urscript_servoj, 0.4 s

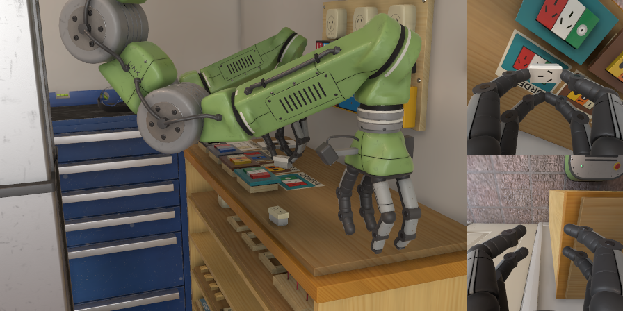R joints 35 -19 47 87 115 153 -11, 367 -395 97, 0 0 -100, -3 100 0, 50, tips 18 -33 146, 18 33 147, -18 34 146, -18 -34 147. L joints -10 -8 35 85 121 147 72, 459 131 76, 0 0 -100, -52 86 0, 37, tips 18 26 146, 18 -26 146, -18 -5 145, -18 5 145. Torso joints 818. Base. Camera -21 -991 391, 28 93 -25, 95 -30 -2
servoj([0.6047, -0.3389, 0.8255, 1.5178, 2.0127, 2.6761, -0.1961]) # right
rq_move(154) # right
set_thumb([0.018, -0.033, 0.146]) # right
set_index([0.018, 0.033, 0.147]) # right
set_middle([-0.018, 0.034, 0.146]) # right
set_ring([-0.018, -0.034, 0.147]) # right
servoj([-0.1731, -0.1339, 0.6104, 1.4873, 2.1055, 2.5668, 1.2491]) # left
rq_move(181) # left
set_thumb([0.018, 0.026, 0.146]) # left
set_index([0.018, -0.026, 0.146]) # left
set_middle([-0.018, -0.005, 0.145]) # left
set_ring([-0.018, 0.005, 0.145]) # left
set_torso([0.818])
set_base([0.000, 0.000, 0.0000])

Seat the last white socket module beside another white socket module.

rq_move(153) # right
set_thumb([0.018, -0.033, 0.147]) # right
set_ring([-0.018, -0.033, 0.147]) # right
servoj([-0.1702, -0.1363, 0.6234, 1.4817, 2.0933, 2.5809, 1.2387]) # left
rq_move(211) # left
set_thumb([0.018, 0.004, 0.137]) # left
set_index([0.018, 0.006, 0.132]) # left
set_middle([-0.018, 0.024, 0.126]) # left
set_ring([-0.018, -0.023, 0.126]) # left
set_base([0.000, 0.000, -0.0003])
